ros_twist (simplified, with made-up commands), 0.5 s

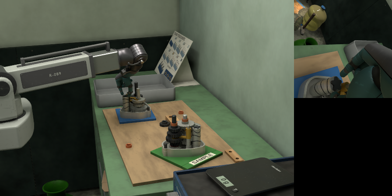R 555 237 134, 13 9 -99, -56 83 0, 14, tips 15 24 122, 16 71 123, 7 34 78, -8 29 70, -17 30 61. Base. Camera 305 -1556 695, 18 93 -31, 98 -20 -4

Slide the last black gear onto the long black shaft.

twist: {linear: {x: 0.000, y: -0.001, z: 0.015}, angular: {x: 0.00, y: 0.00, z: 0.00}}
gripper: {position: 0.016}
thumb: {thumb_x: 0.000, thumb_y: 0.000, thumb_z: 0.000}
index: {index_x: 0.000, index_y: 0.000, index_z: 0.000}
middle: {middle_x: -0.002, middle_y: 0.003, middle_z: 0.015}
ring: {ring_x: 0.000, ring_y: 0.003, ring_z: 0.009}
little: {little_x: 0.000, little_y: 0.002, little_z: 0.006}
cmd_vel: {linear: {x: 0.000, y: 0.000}, angular: {z: 0.000}}
